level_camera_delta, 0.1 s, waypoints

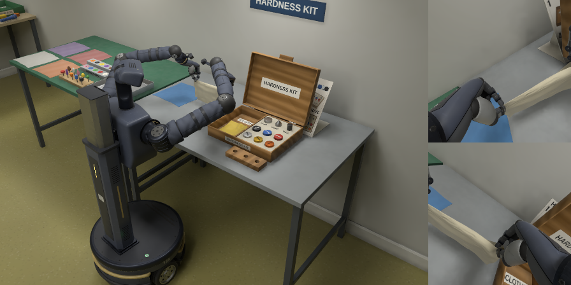R 46 971 2028, -7 100 5, 63 0 78, 0, tips 9 44 122, 17 54 124, 7 45 63, -10 43 56, -22 42 51. L -116 970 2166, 15 98 -13, -66 0 -75, 0, tips 15 -40 122, 17 -54 124, 7 -45 63, -10 -43 56, -22 -42 51. Base. Camera 1123, -1 55 84, 100 1 0

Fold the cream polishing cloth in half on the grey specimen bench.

R500500500500500500500t509517493i503480490m500500501r500500500l501499500 L500500500t503482492i504519491m500500500r500500500l501501501 B500500500
